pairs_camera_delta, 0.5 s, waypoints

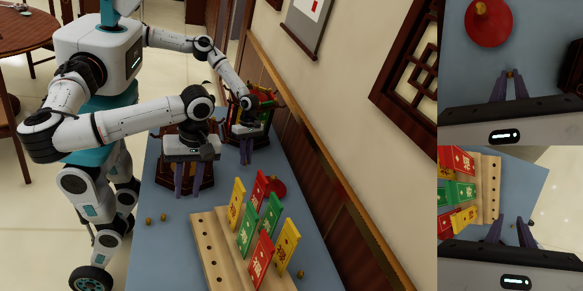R -82 119 793, -14 81 57, -96 2 -27, 35. L 115 69 1323, -3 93 37, -89 15 -43, 17. Base. Camera 834, 15 -81 -57

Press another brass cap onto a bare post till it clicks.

R: position x=+0 y=+0 z=+0 | L: position x=-15 y=-166 z=-113 rotation rx=-0.8 ry=+3.6 rz=+2.8 grip=-17 | base forward=+0 left=+0 turn_left=+0.0
